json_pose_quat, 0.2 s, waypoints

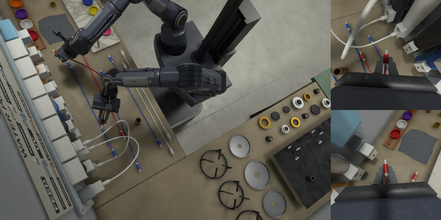R 648 -277 986, 40 -47 -79, -81 -58 -7, 14. L 610 121 1005, 42 42 -80, 82 -56 13, 14. Base. Camera 663 385 2087, -29 -16 -94, -86 48 18
{"right": {"position": [0.648, -0.277, 0.986], "rotation": [0.121, 0.836, -0.442, 0.303], "gripper": 0.014}, "left": {"position": [0.610, 0.121, 1.005], "rotation": [0.087, -0.830, -0.459, -0.304], "gripper": 0.014}, "base": [0.000, 0.000, 0.000]}

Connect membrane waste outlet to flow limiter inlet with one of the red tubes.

{"right": {"position": [0.651, -0.236, 0.993], "rotation": [0.086, 0.868, -0.374, 0.316], "gripper": 0.000}, "left": {"position": [0.616, 0.104, 1.024], "rotation": [0.041, -0.863, -0.392, -0.317], "gripper": 0.000}}
